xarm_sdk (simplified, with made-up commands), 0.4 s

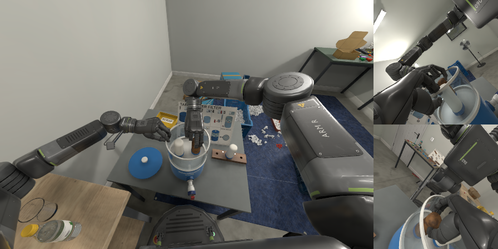R 402 -75 234, -20 1 -98, -98 4 20, 36, tips 17 21 124, 24 71 125, 6 73 125, -10 40 64, -21 39 57. L 411 58 249, -6 -64 -77, 7 76 -64, 2, tips 16 -35 123, 25 -52 126, 7 -51 124, -10 -43 56, -22 -41 51. Base. Head -4 46. Camera 101 -5 696, 65 -5 -76, -7 -100 0
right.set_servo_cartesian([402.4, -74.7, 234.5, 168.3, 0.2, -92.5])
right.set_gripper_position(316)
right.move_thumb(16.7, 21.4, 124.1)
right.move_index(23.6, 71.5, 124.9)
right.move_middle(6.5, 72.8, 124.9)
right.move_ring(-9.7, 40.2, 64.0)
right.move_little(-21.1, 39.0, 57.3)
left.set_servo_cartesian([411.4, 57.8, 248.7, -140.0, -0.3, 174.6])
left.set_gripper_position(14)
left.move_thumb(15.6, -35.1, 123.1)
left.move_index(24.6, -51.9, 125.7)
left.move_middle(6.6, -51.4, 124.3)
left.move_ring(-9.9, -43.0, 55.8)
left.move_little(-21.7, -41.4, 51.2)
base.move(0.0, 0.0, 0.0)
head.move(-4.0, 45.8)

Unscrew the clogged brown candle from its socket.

right.set_servo_cartesian([402.4, -72.3, 234.8, 168.1, -0.1, -44.0])
right.set_gripper_position(183)
right.move_thumb(17.2, 48.7, 116.3)
right.move_index(21.7, 56.7, 122.0)
right.move_middle(5.4, 59.8, 121.2)
right.move_ring(-9.6, 40.2, 59.8)
right.move_little(-20.4, 39.8, 54.5)
left.set_servo_cartesian([410.4, 57.7, 247.6, -139.7, -0.2, 174.5])
left.set_gripper_position(0)
left.move_thumb(16.8, -47.2, 119.1)
left.move_index(20.5, -39.2, 120.4)
left.move_middle(6.1, -47.5, 122.3)
left.move_ring(-10.0, -43.3, 55.6)
left.move_little(-21.0, -40.5, 51.9)
